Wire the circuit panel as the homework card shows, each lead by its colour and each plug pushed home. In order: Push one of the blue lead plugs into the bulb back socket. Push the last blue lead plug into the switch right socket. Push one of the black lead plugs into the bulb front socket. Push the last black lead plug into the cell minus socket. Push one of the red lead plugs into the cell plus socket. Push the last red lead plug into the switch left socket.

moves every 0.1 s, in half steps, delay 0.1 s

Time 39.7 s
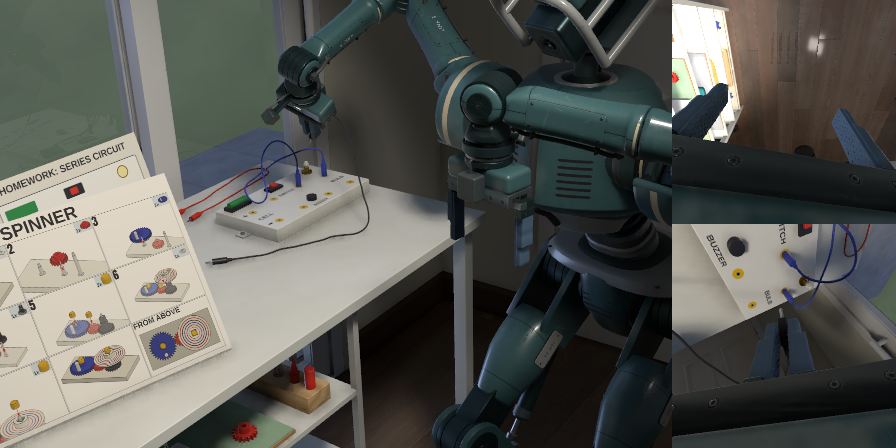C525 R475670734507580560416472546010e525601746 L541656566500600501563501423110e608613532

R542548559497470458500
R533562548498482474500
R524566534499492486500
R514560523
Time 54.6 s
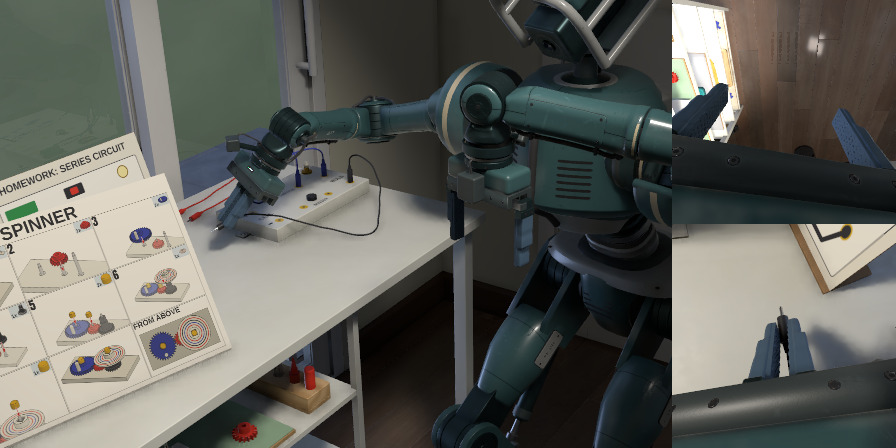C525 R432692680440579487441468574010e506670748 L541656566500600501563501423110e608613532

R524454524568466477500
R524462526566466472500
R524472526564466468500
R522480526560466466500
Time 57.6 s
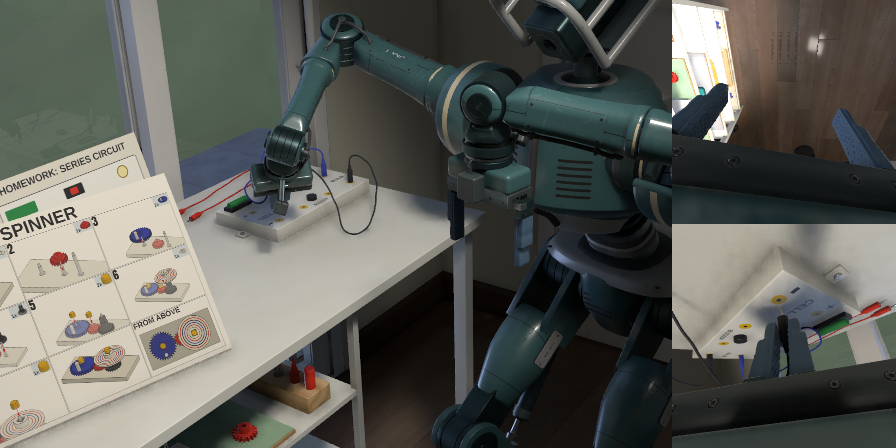C525 R455695704484577562403500475010e491622733 L541656566500600501563501423110e608613532

R502514500
R500514500
R500510500
R500506500
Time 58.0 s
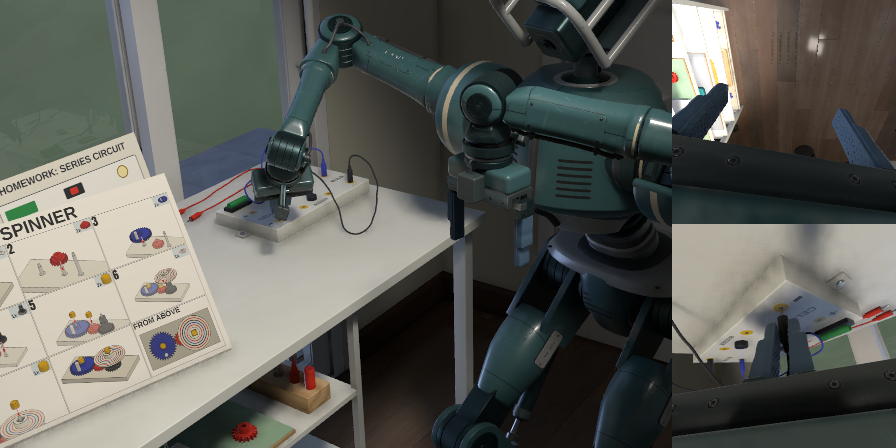C525 R456697704484577562403500475010e491622732 L541656566500600501563501423110e608613532

hold
hold
R500514500498500498500
R500522500496500498500
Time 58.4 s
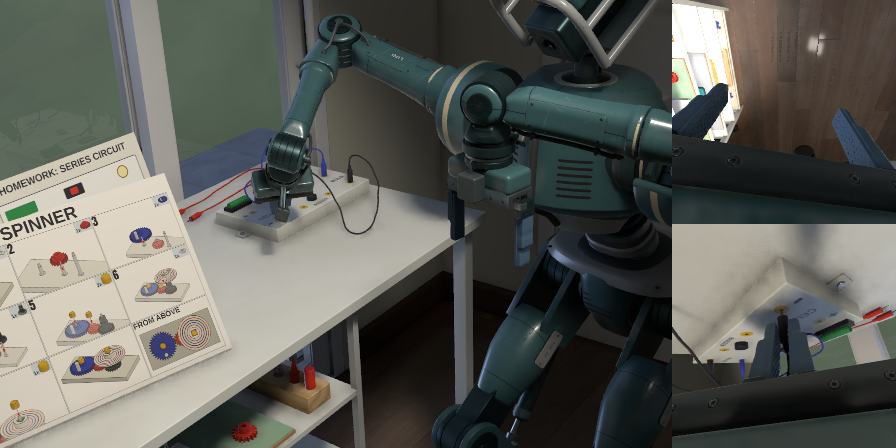C525 R456698704484577562403500475010e490622731 L541656566499600501563501422110e608613532

R500524502
R500528502
R500524502496500498500
R500520500494500498500
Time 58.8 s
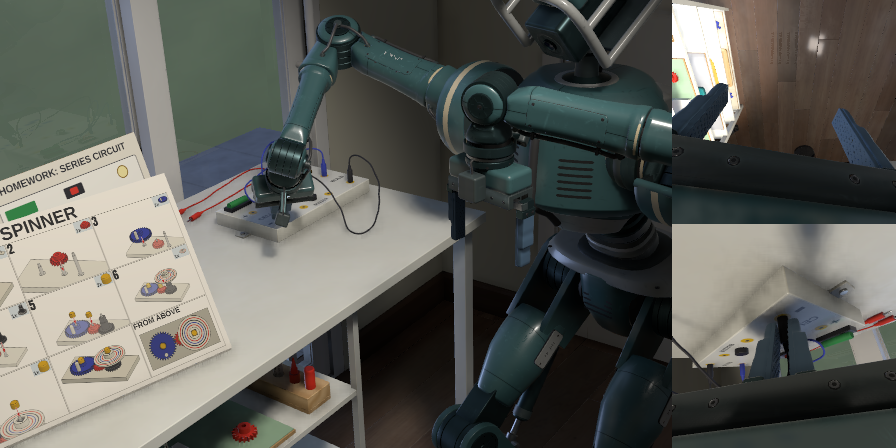C525 R456700704484576563403500475010e490622730 L541656566499600501563501423110e608613532

hold
R500516502
R500506500496500500500
R500496500500500500500
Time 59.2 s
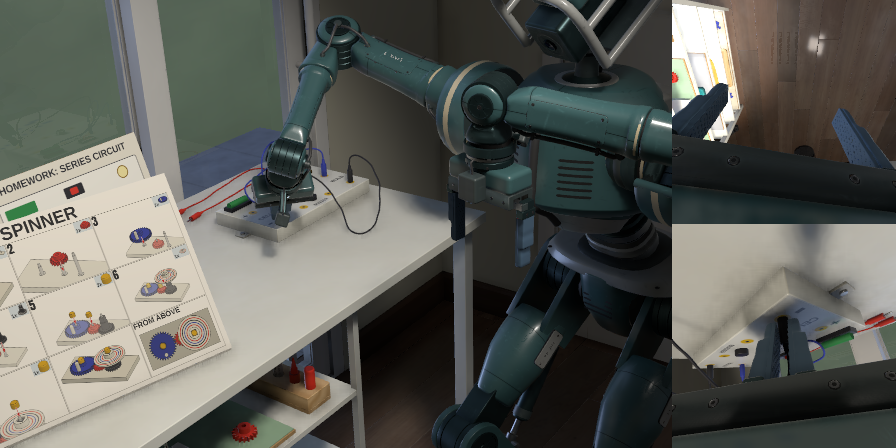C525 R456700704484577562403500475010e490623731 L541656566499600501563501423110e608613532

R500494500
hold
hold
R500494500502500500514
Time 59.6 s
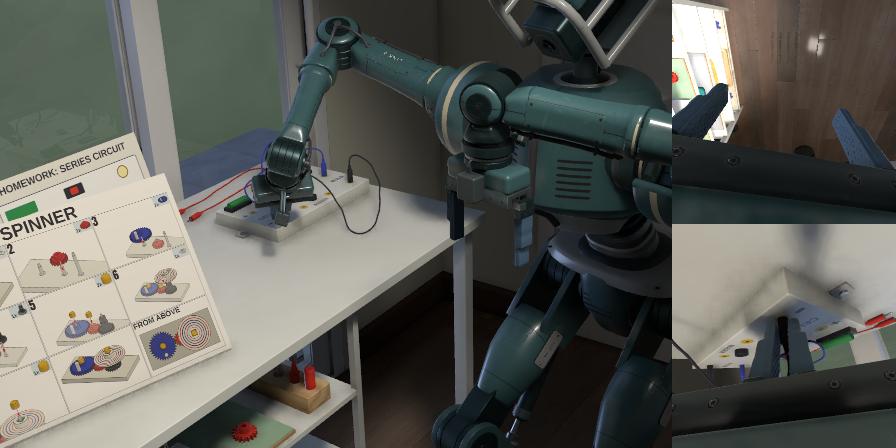C525 R456700704484577561403500475010e490623731 L541656566500600501563501423110e608613532

hold
hold
hold
hold
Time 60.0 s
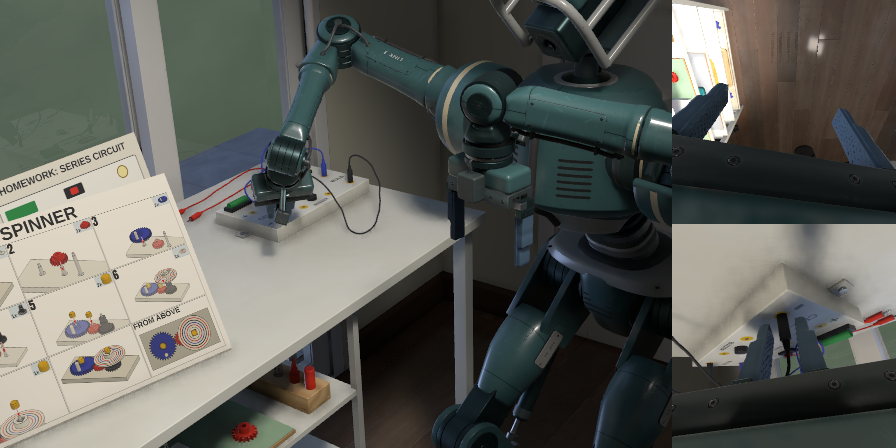C525 R455699704484577562403500475024e490622731 L541656566500600501563501422110e608613532

hold
R500500500
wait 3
Re501474484
Re502452470
Re502448464
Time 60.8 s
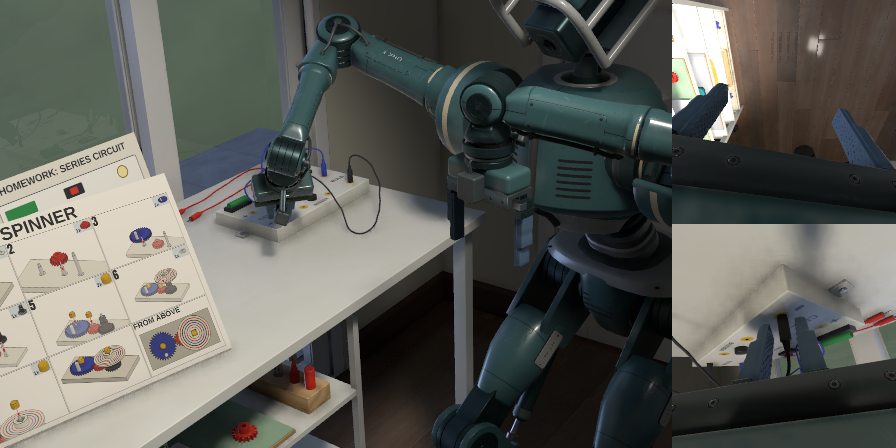C525 R455700704484577562403500475024e490620729 L541656566500600501563501423110e608613532

Re502454466
hold
hold
hold
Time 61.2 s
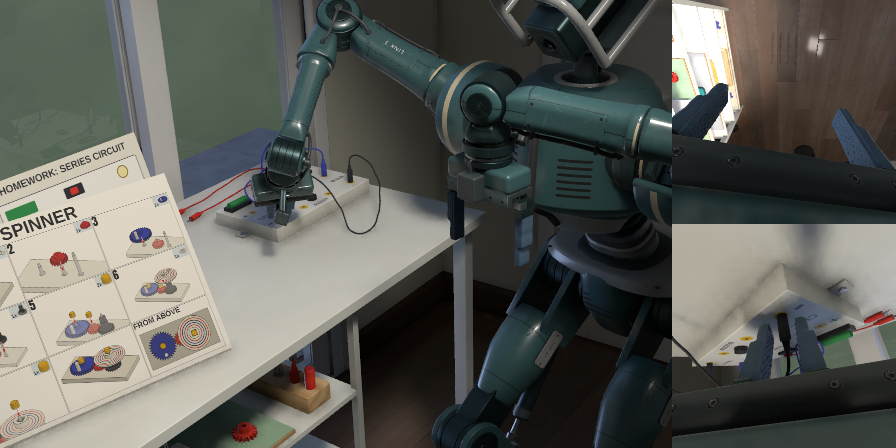C525 R455699704484577562403500475024e490611723 L541656566500600501563501422110e608613532

hold
R502490496
R503478490500500500503
R505462482
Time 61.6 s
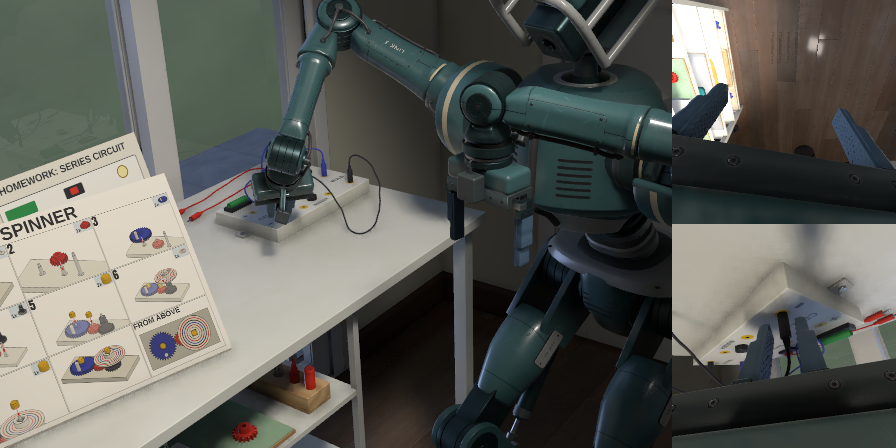C525 R456698703484577562403500475024e491611723 L541656566500600501563501423110e608613532

R506446474
R504432474496502502500
R500426478492502503503
R490430493483504507500
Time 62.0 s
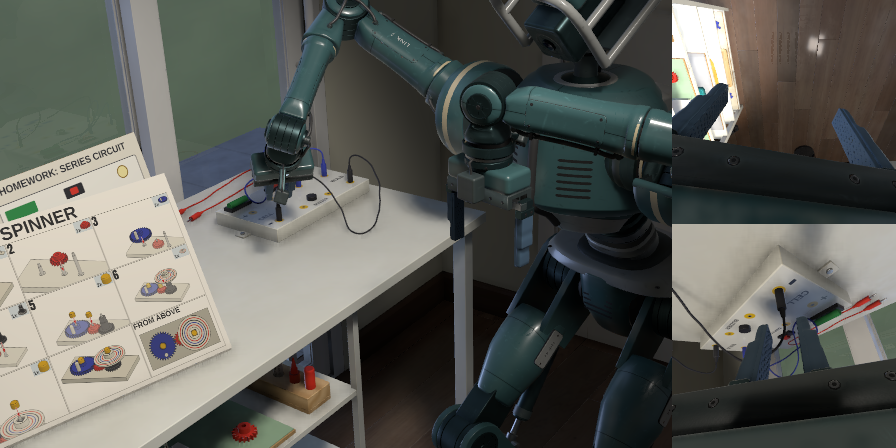C525 R456685698484578560403498476030e494606723 L541656566500600501563501423110e608613532

R477436508475508510500
R464446526465512514500e549520576
R455454539457514517500e552538584
R453462545453516517500
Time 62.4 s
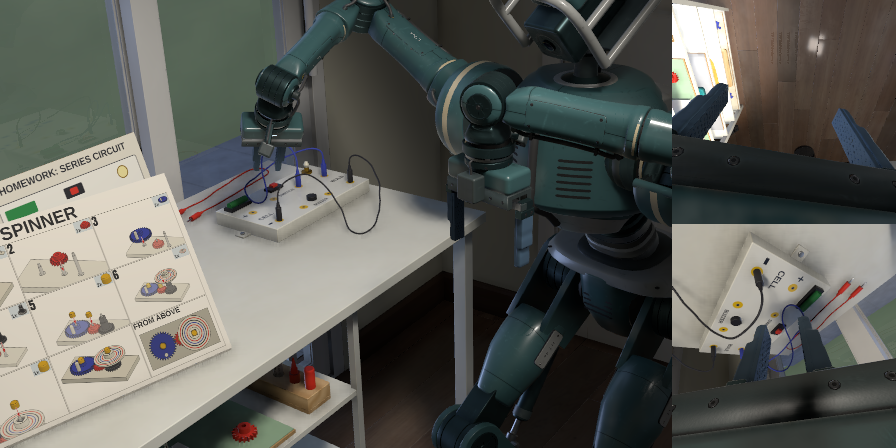C525 R451672701480588543402486484030e503606735 L541656566500600501563501423110e608613532

R451470545451516517508
R449480545451516515500
R449488547449518513516
R451502547447518510500
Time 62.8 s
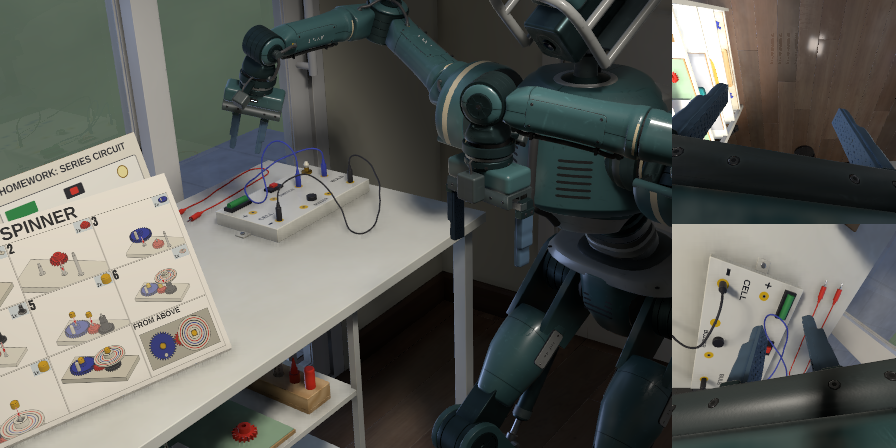C525 R440667710473596511404473504043e513617750 L541656566500600501563501423110e608613532

R451512545449518509507
R451526545449518507500
R451536545450516505507
R453546545452514505500
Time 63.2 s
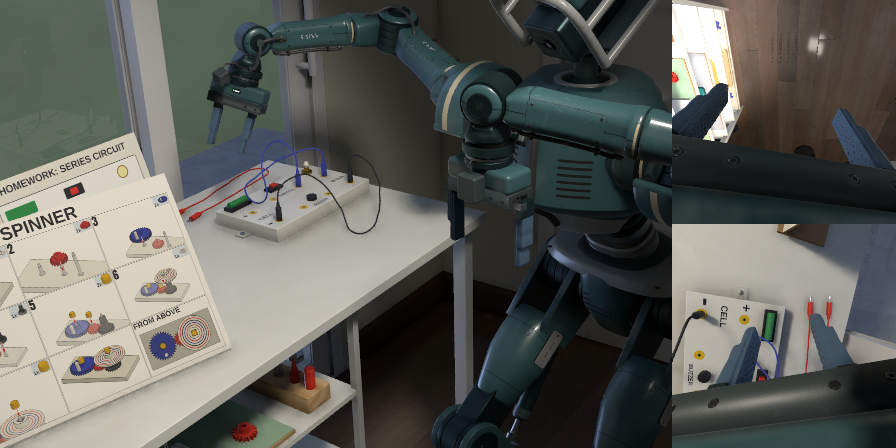C525 R429671720468592477407474528058e518624756 L541656566499600501563501423110e608613532

R455554543452514503505
R457562541452514499500
R457566539454512499503
R463562536460510497500
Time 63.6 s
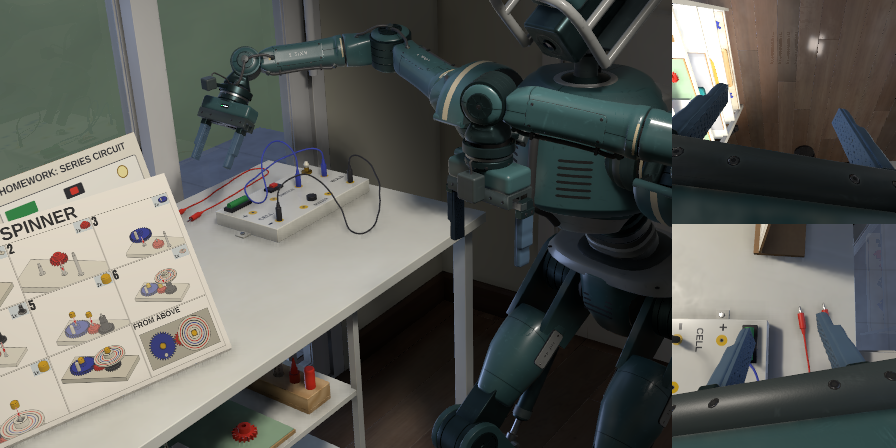C525 R419683729463578449411487544069e516634757 L541656566499600501563501423110e608613532

R470552532466508498500
R478538523476506498500
R485524515486504499500
R493510508494502500500
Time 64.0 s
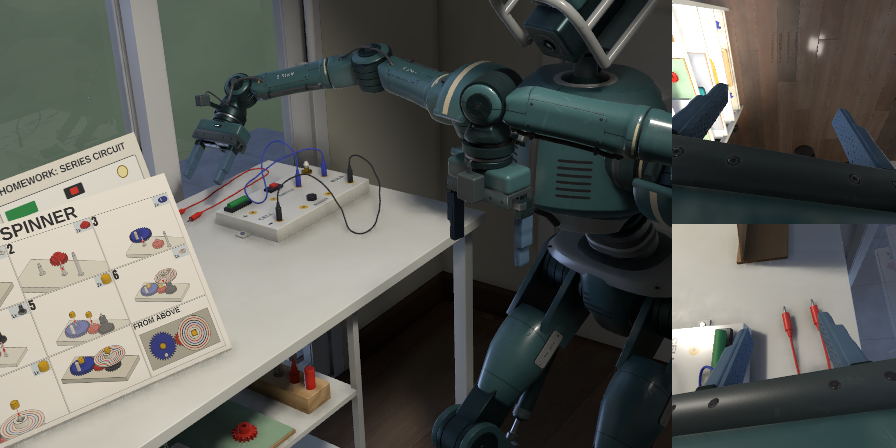C525 R413693735462565435413499550069e507642753 L541656566500600501563501423110e608613532

R498504502498500500500
hold
hold
R498508494500500500494
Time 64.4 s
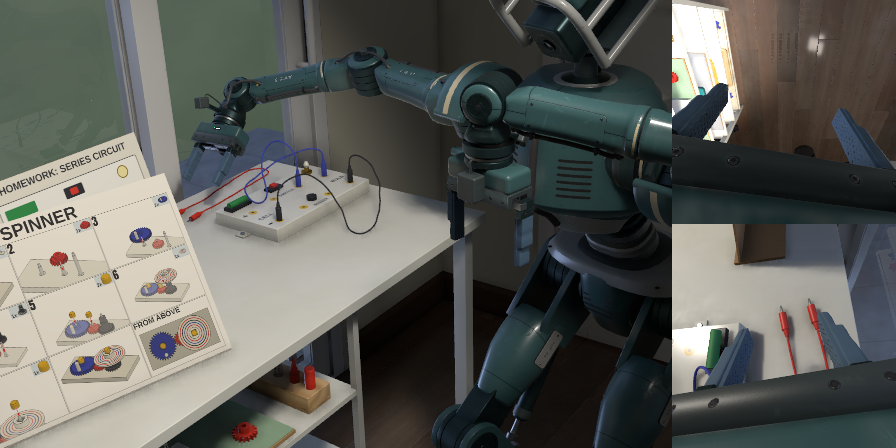C525 R413694735462564434414500550069e505644752 L541656566500600501563501423110e608613532

R495516486500498500476
R490530473500496500500
R486542467500496500463
R486546469500496500500
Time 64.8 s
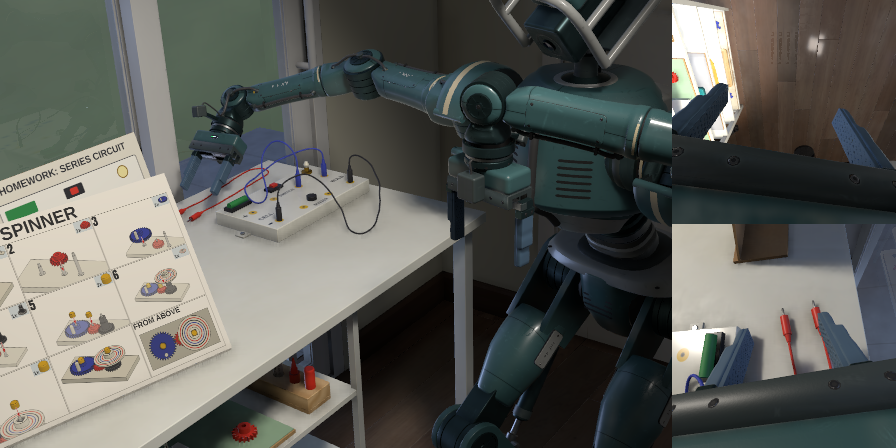C525 R411699731463564433413500549068e503645750 L541656566500600501563501423110e608613532

R490544475500496500466
R493536485
R496528494
R498520498
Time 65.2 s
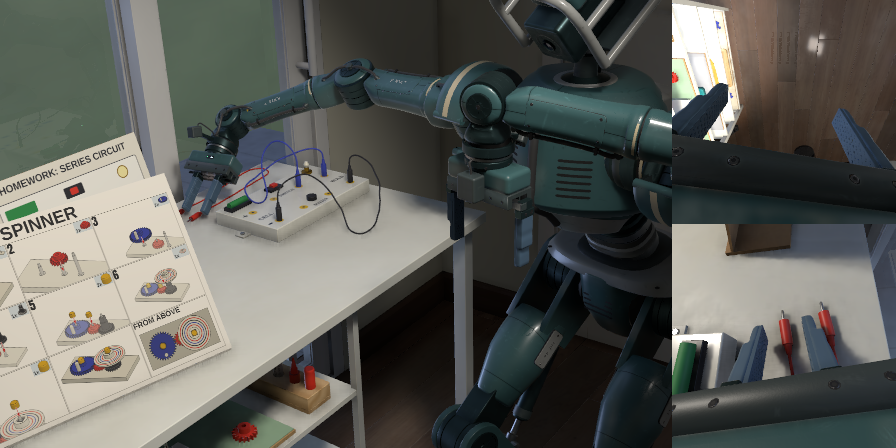C525 R409708727464564432412500547033e499648747 L541656566500600501563501422110e608613532

R500514498
hold
hold
hold
R500506500502498498470
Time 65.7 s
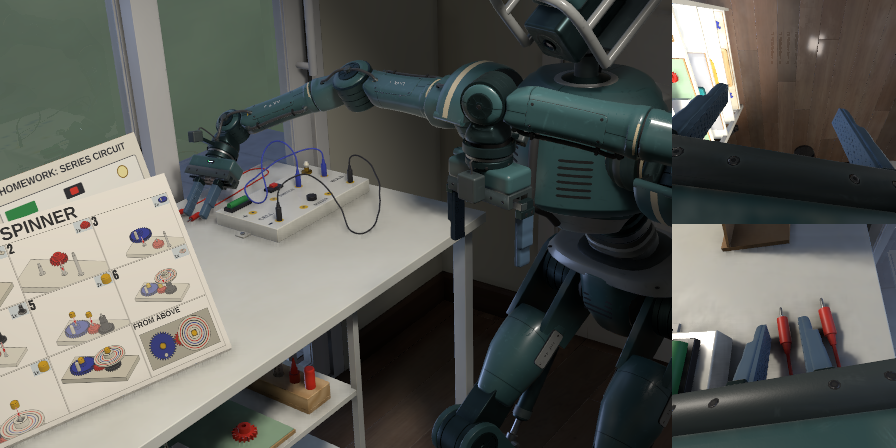C525 R409709726464564432412500547030e498649746 L541656566499600501563501423110e608613532

hold
R502506500500500498500
hold
hold
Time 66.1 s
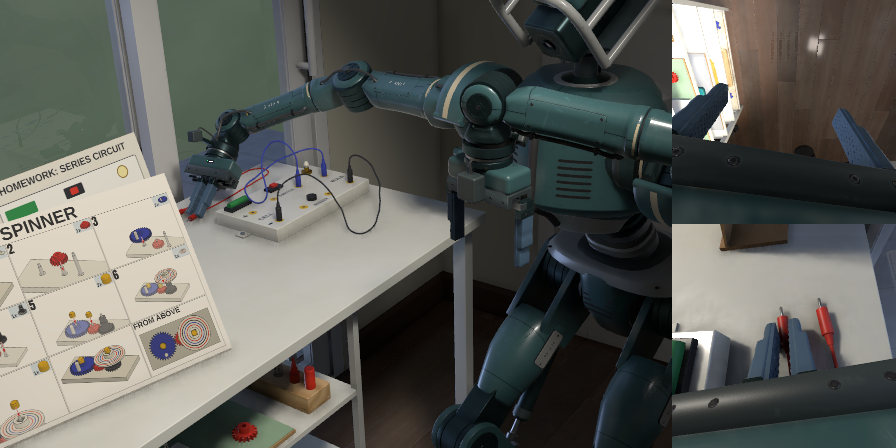C525 R409709727463564432412499547011e498650746 L541656566500600501563501423110e608613532

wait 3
R502498496
R504488496502498498500
R504468498506494506500
R508452499511488515500
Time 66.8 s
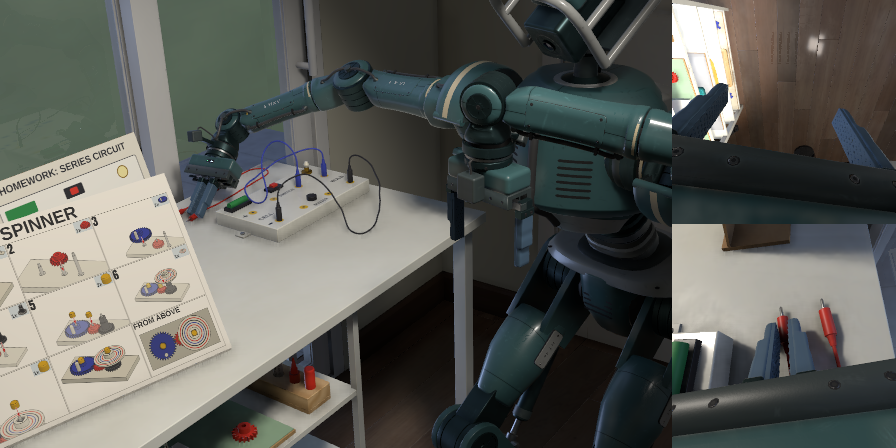C525 R409709726464564432411500546011e498649746 L541656566500600501563501423110e608613532

R514444499522480526500
R520440497532470536500
R526438496541462547500
R528442496549456551500
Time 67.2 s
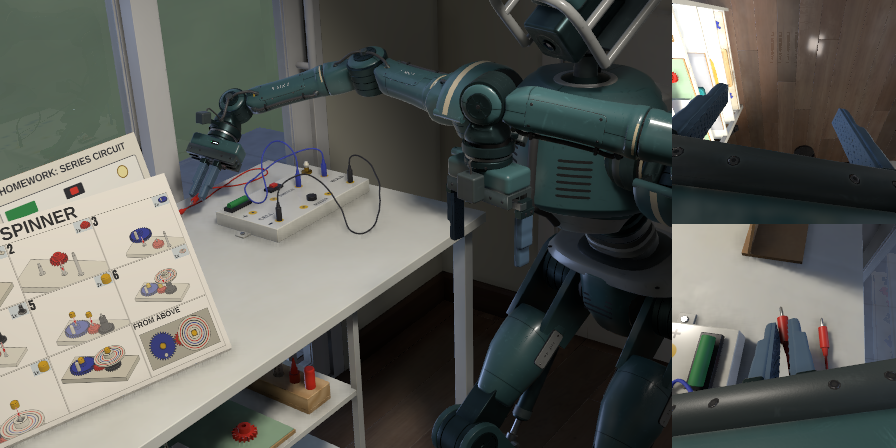C525 R412697726462568437408477531011e506643753 L541656566500600501563501423110e608613532

R530448496553452550500
R530454496553450548500
R530462496555450546500e547484519
R530468494555450542500e543484515
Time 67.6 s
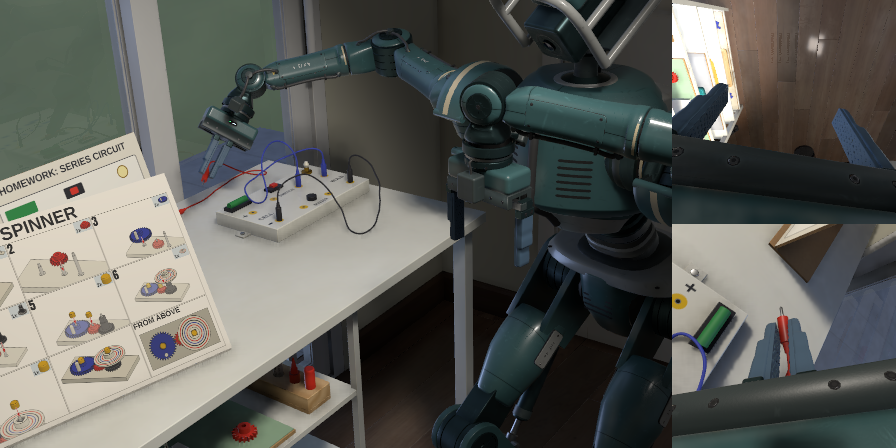C525 R418686725455573450422440483011e518636759 L541656566500600501563501423110e608613532

R530476494557448540500e537480511
R530482496560448536500e536480508
R530488496560448534500
R530494496560446532500
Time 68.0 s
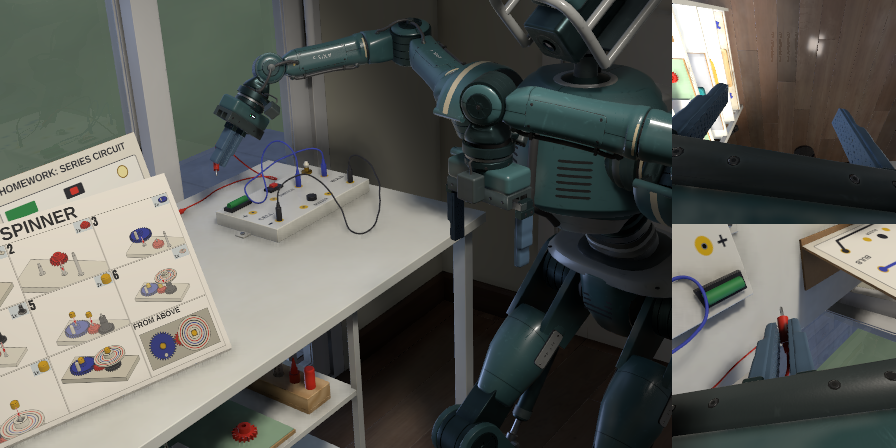C525 R425680724448577464459440432011e527632762 L541656566500600501563501423110e608613532

R530500496562446528500
R530508496560450526500
R532518494553456522500
R537528492543466515500
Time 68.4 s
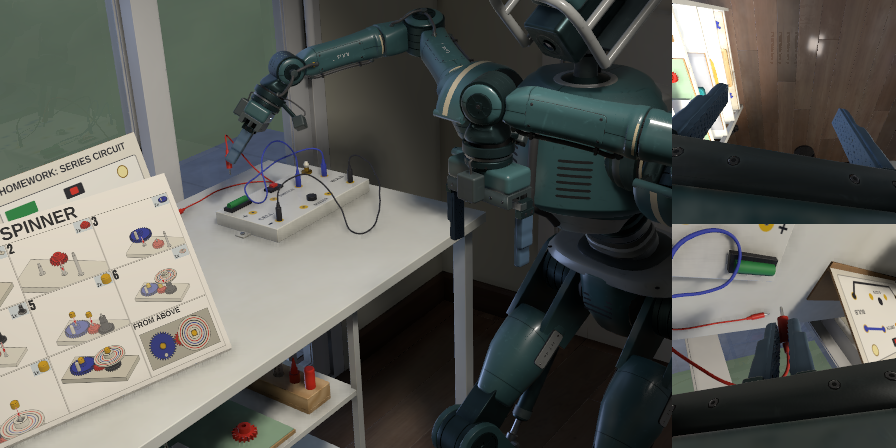C525 R431680724442578478504475403011e534627762 L541656566500600501563501423110e608613532

R537534489530478508500
R533536488516488505500
R525530492506494502500
R519522493
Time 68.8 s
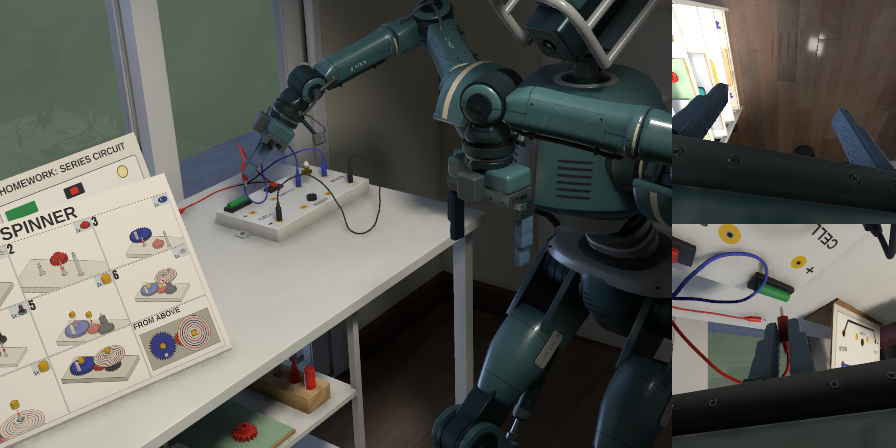C525 R439686722438577485523499403011e539623762 L541656566500600501563501423110e608613532

hold
R502504500
hold
R500500500
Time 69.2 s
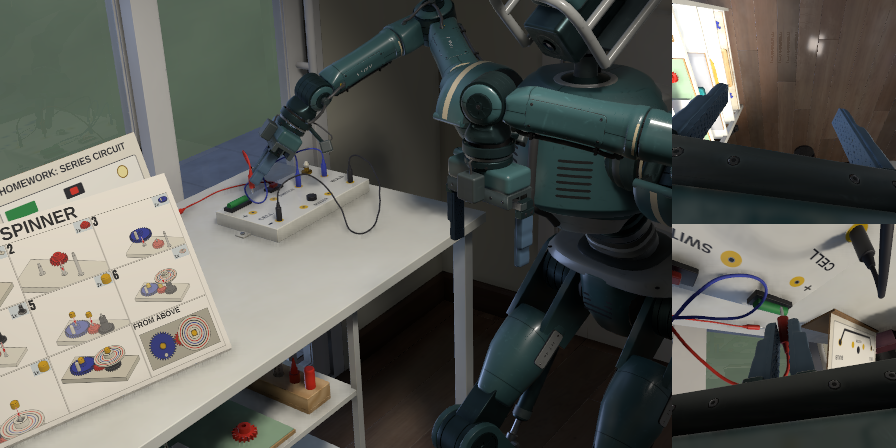C525 R442689721438577484524500403011e540622762 L541656566500600501563501423110e608613532

hold
hold
hold
R500506496
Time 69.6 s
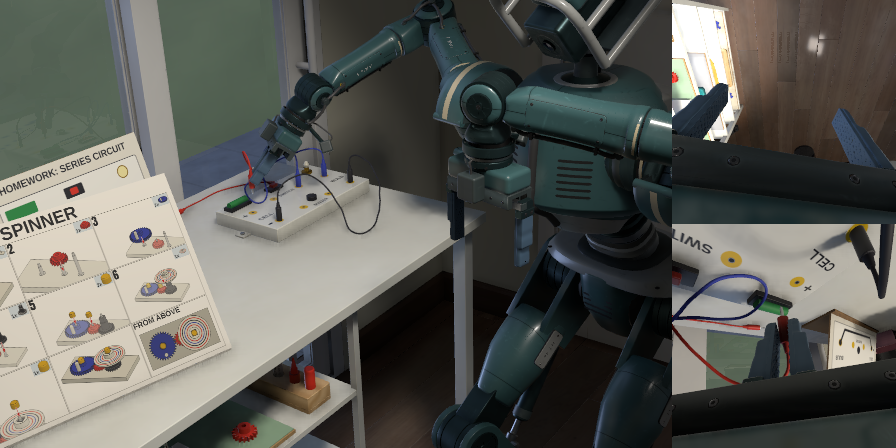C525 R442689721438577484524500403011e539623762 L541656566500600501563501423110e608613532

R499512488
R499520480e484514501
R500524474
R502522476
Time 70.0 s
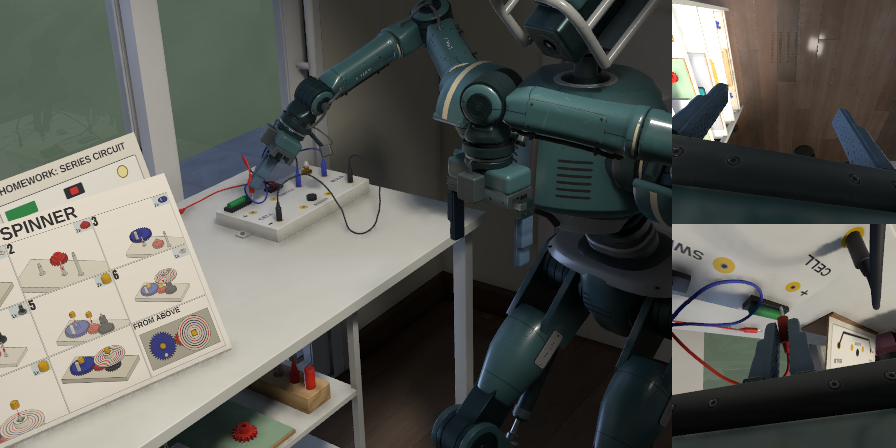C525 R441691719438577485524500403011e538624762 L541656566500600501563501423110e608613532

R501516484
hold
hold
R500500500
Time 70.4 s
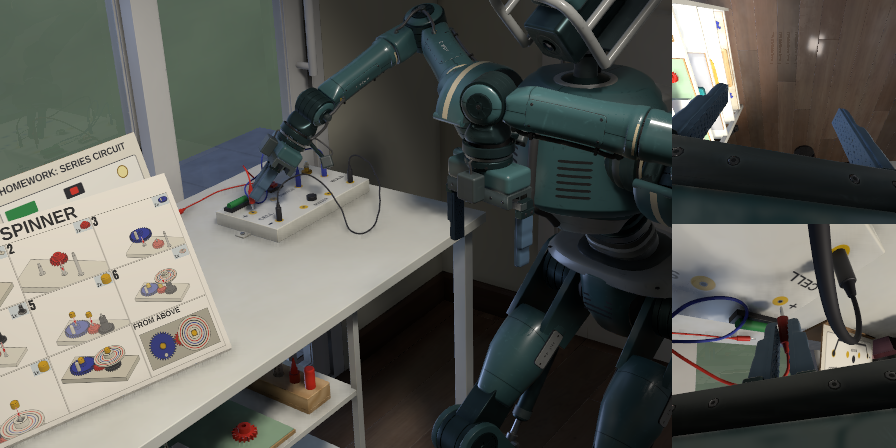C525 R442695715438577485524500403011e535626762 L541656566500600501563501423110e608613532

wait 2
R500502500
R500506500
R500512500
R498514498
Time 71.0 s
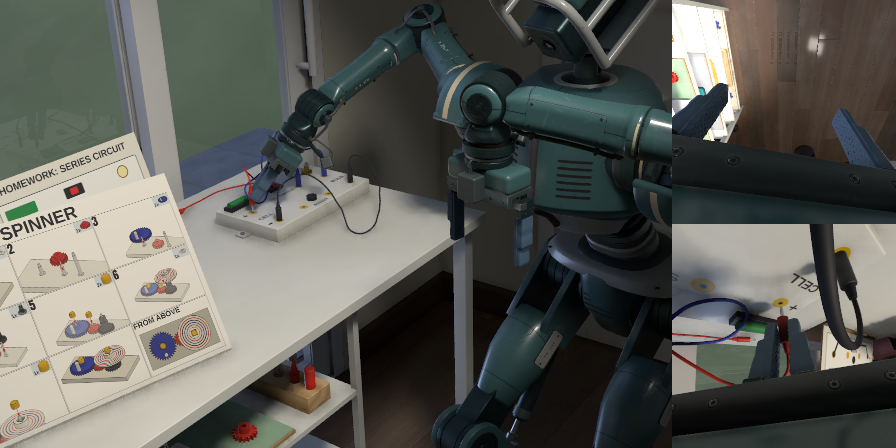C525 R442696715438577484524500403011e535626762 L541656566500600501563501423110e608613532

R498512498
R500510500
hold
hold
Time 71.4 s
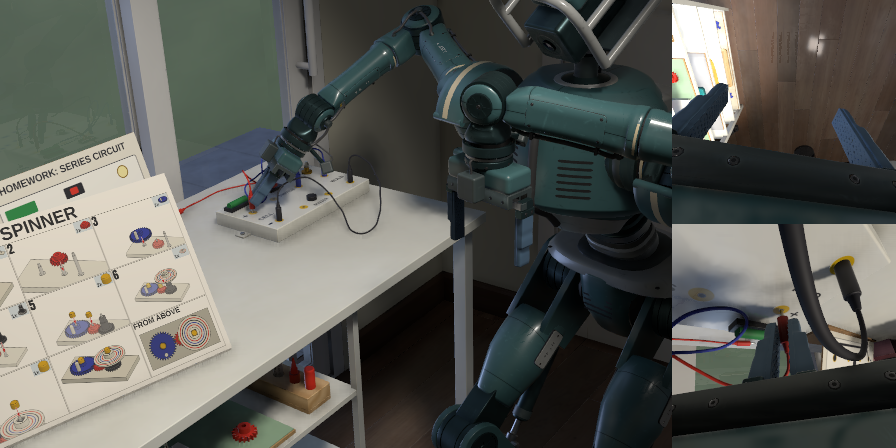C525 R441698715438577484524500403011e534626762 L541656566499600501563501423110e608613532

R500504500
hold
R500506500
R500512500500500498500
R500520500500500496500
R500524500
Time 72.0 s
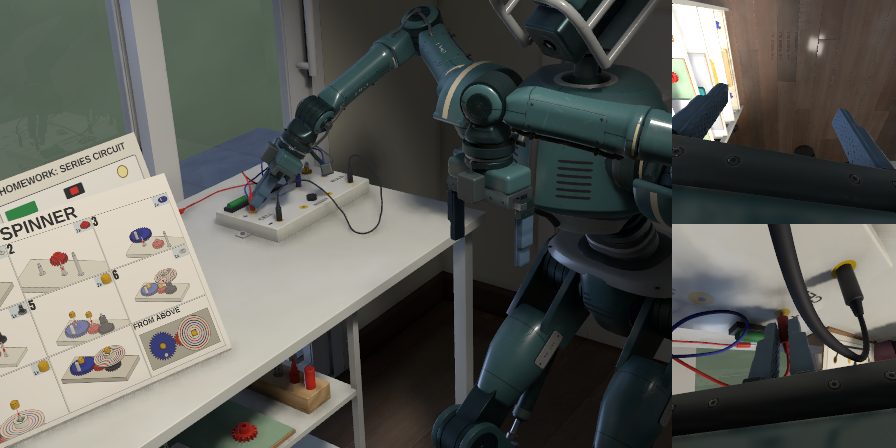C525 R441699715438577485524500403011e533627762 L541656566499600501563501422110e608613532

R500528500500500496500
R500522500
hold
hold
R500520500
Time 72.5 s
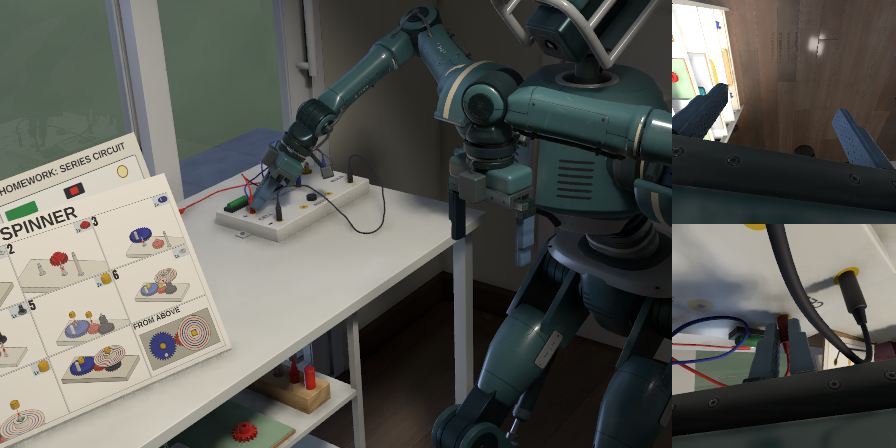C525 R441700715438577484524500403011e532627762 L541656566499600501563501423110e608613532

R500510500500500496500
R500500500500500498500
R500496500
hold
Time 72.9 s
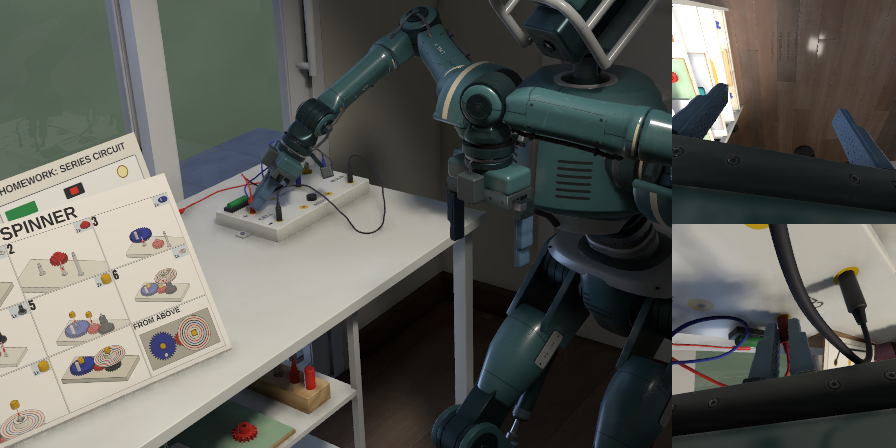C525 R441700715438577484524500403011e533627762 L541656566500600501563501423110e608613532

hold
hold
R502496500500500500513
hold
hold
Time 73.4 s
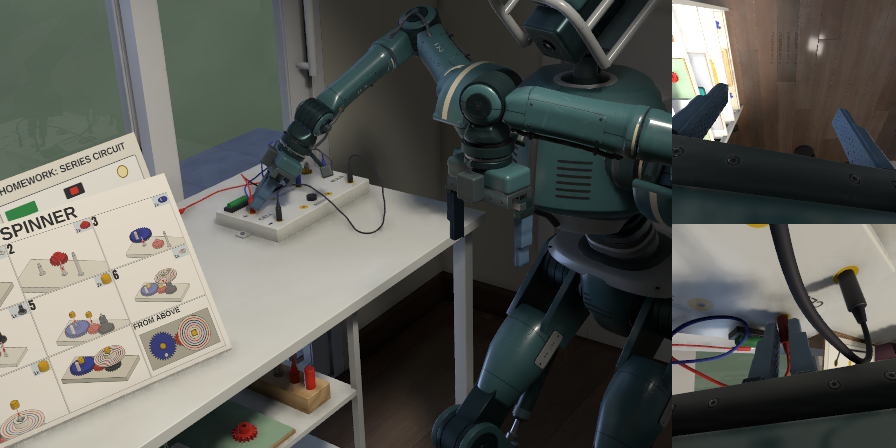C525 R441700715439577484524500403016e532627762 L541656566500600501563501423110e608613532

hold
hold
hold
R504492502
R508480503500500500503
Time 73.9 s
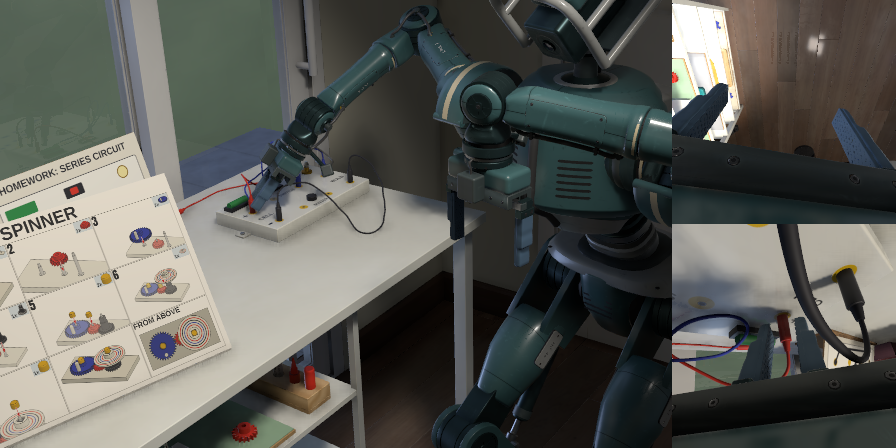C525 R442700715439578484524500403024e533626762 L541656566500600501563501422110e608613532

R516464503e530488504
R524450504500500500504
R526436508498504500500
R523430510492508499500
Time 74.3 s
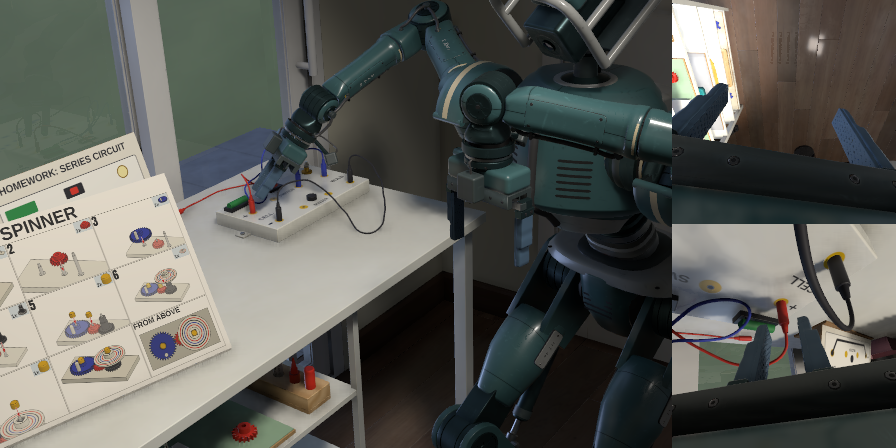C525 R445692716439577485524500403029e539624762 L541656566500600501563501423110e608613532

R509430513480516497500
R493434516468526492500
R473440520457540487500e500516506
R458448521447548484503
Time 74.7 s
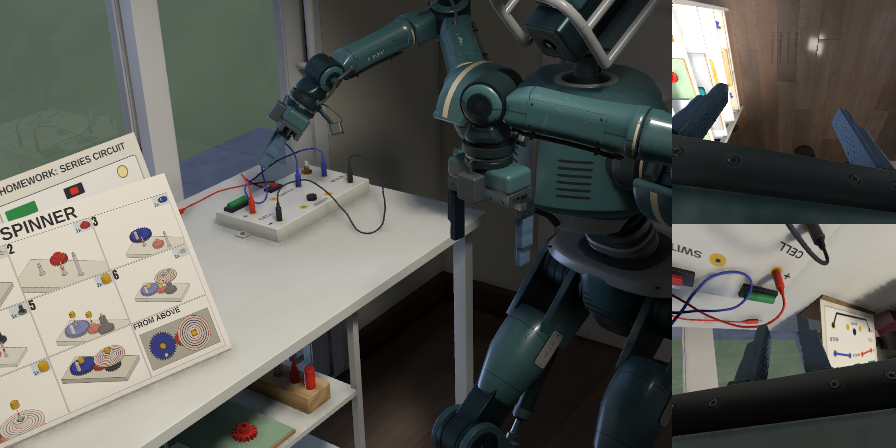C525 R447677718439577482512486402029e547620762 L541656566500600501563501423110e608613532

R452458521441552482500
R450466523439554480508
R448474523439554478500
R448484524442554476507
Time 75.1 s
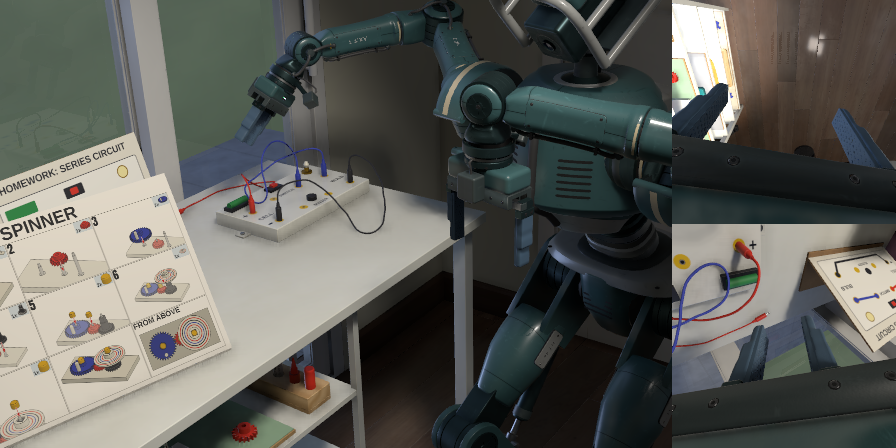C525 R437667723441576472471448420037e541624763 L541656566500600501563501423110e608613532

R448496524442554472500
R450508523442554472507
R450522523442552470500
R448532524442552468507
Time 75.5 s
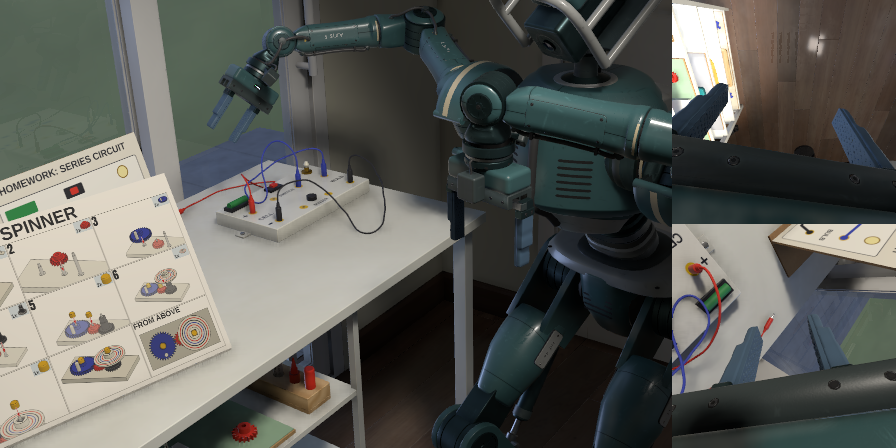C525 R426666728443573463434432468052e532627762 L541656566500600501563501423110e608613532

R448546524444552466500
R450554525444550466507
R450566525444550464500
R450572523446548462503
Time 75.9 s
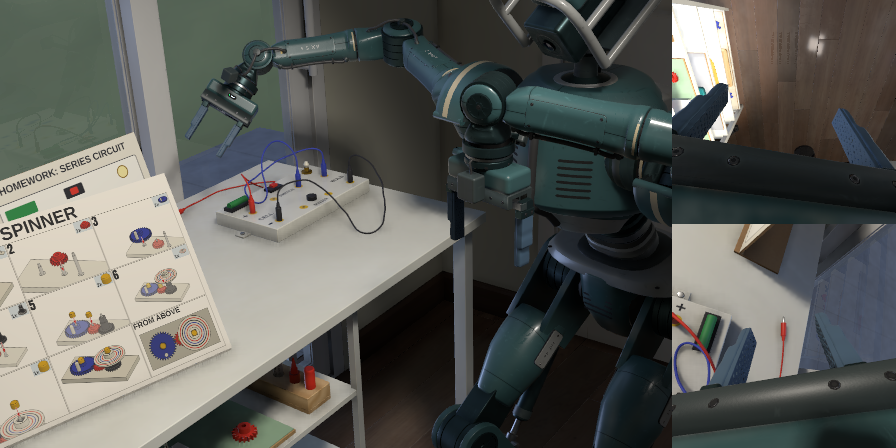C525 R415676733446570453416451524066e521633759 L541656566499600501563501423110e608613532

R454570521452542465500
R463562519460536469500
R473546514471526478500
R483530509481516487500
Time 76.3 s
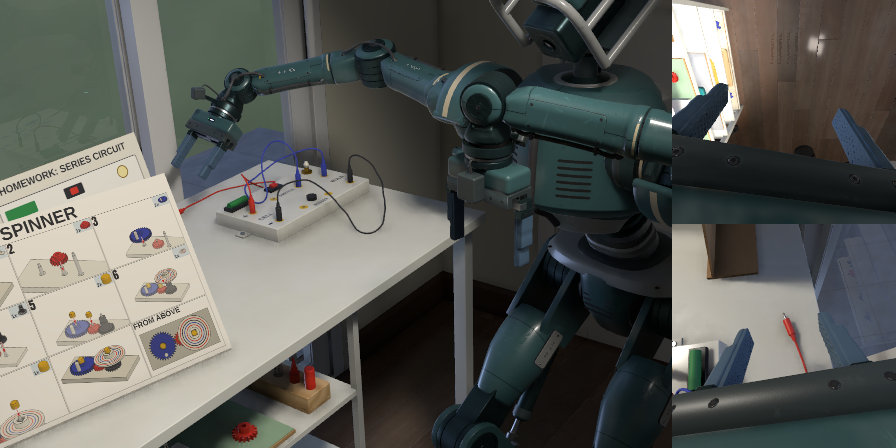C525 R405690737448565445422490562069e507641753 L541656566499600501563501423110e608613532

R492514505492508493500
hold
hold
R496508496500498500494
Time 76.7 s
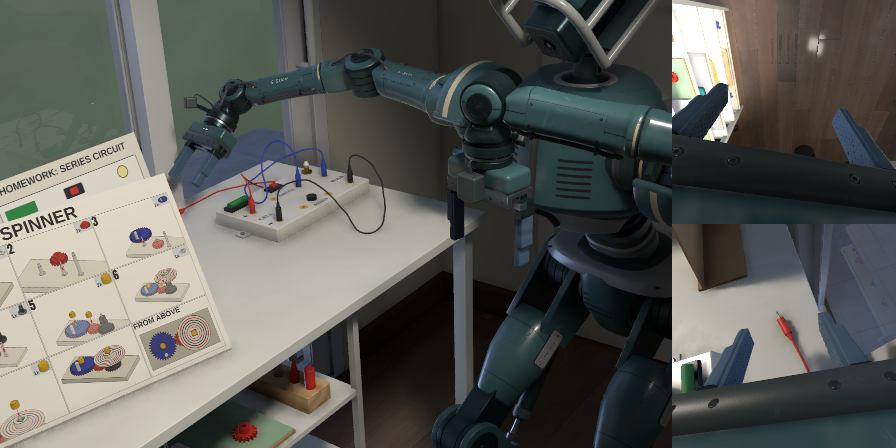C525 R403694738448564444427500568069e503644751 L541656566500600501563501423110e608613532

R493518489500496500475
R487532481500494500500
R484542475500492500477
R482546475500492500500
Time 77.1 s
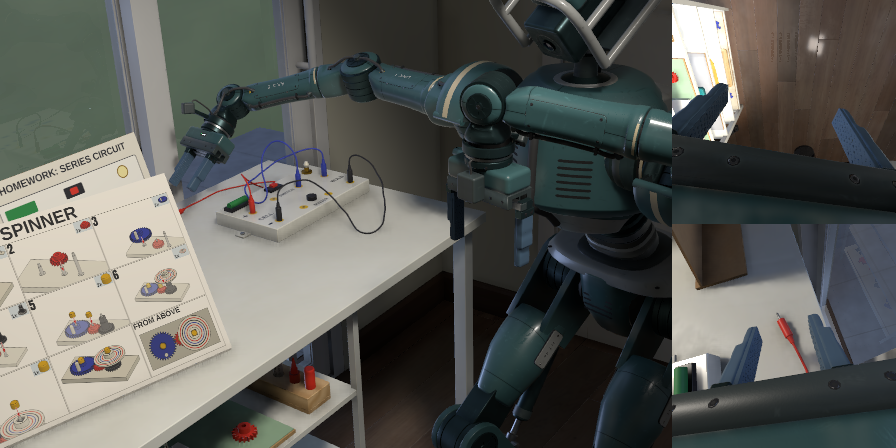C525 R401698736449564443425500566045e500646748 L541656566500600501563501423110e608613532

R485544479500494500494
R493538487500496500500
R496528496
R498518500
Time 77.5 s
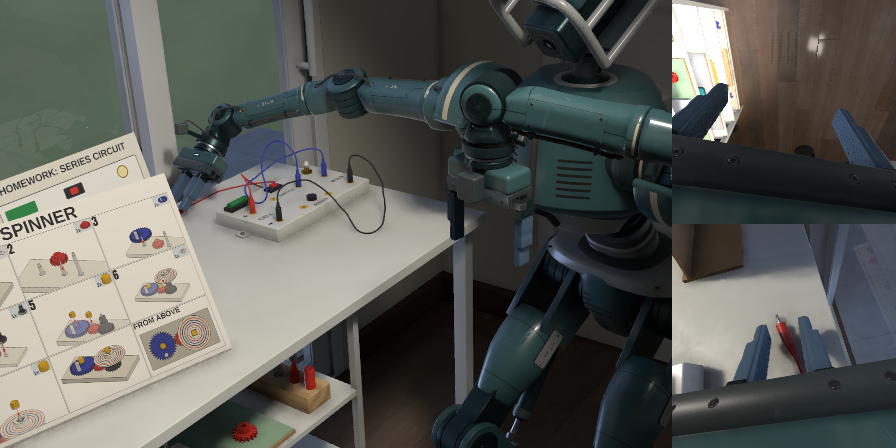C525 R399707732452564440422501563030e494652742 L541656566500600501563501422110e608613532

R500512500
hold
hold
hold
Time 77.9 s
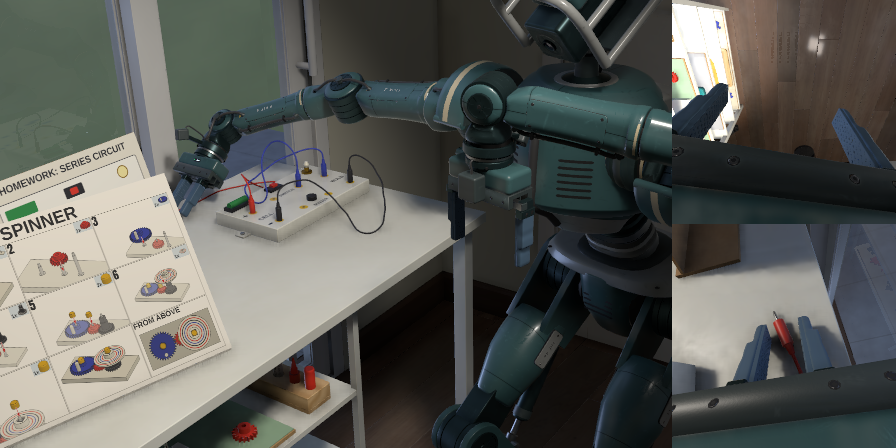C525 R398709732452563440422500563030e493654741 L541656566499600501563501423110e608613532

R500508500502500498470
hold
hold
hold
hold
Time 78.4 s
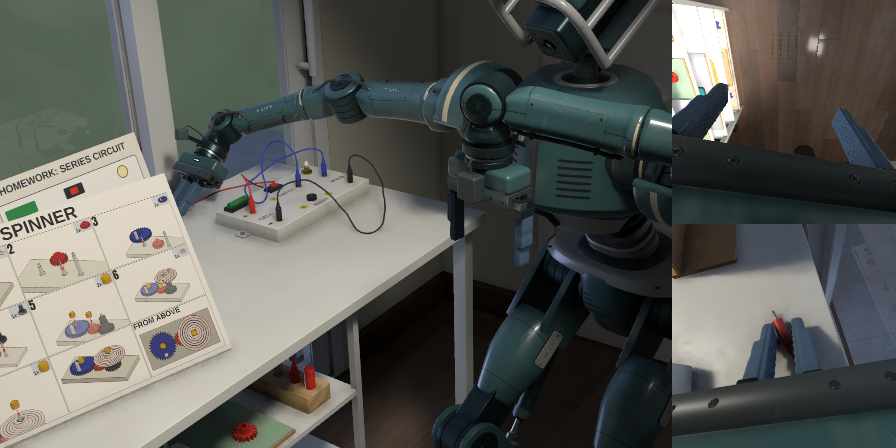C525 R398710732451564440422499563013e493654741 L541656566500600501563501422110e608613532

hold
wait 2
R504498496
R506488496502496498500
R508464497508496505500
